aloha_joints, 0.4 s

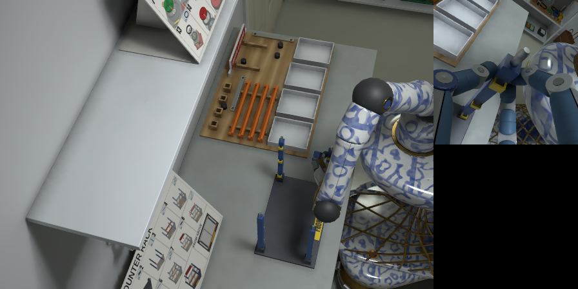R joints -45 44 19 106 142 -99 82, 304 161 226, 6 -92 -40, -100 -6 -1, 9, tips 0 -19 147, 7 7 143, -7 7 143. Torso joints 577. Base. Camera 287 1074 1684, 21 -50 -84, -96 -28 -8
[-0.780, 0.764, 0.335, 1.858, 2.482, -1.736, 1.438, 0.07, 0.000, -0.019, 0.147, 0.007, 0.007, 0.143, -0.007, 0.007, 0.143, 0.577, 0.000, 0.000, 0.000]

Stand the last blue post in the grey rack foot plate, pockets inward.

[-0.780, 0.766, 0.335, 1.856, 2.482, -1.736, 1.437, 0.07, 0.000, -0.020, 0.147, 0.008, 0.007, 0.143, -0.008, 0.007, 0.143, 0.577, 0.000, 0.000, 0.000]
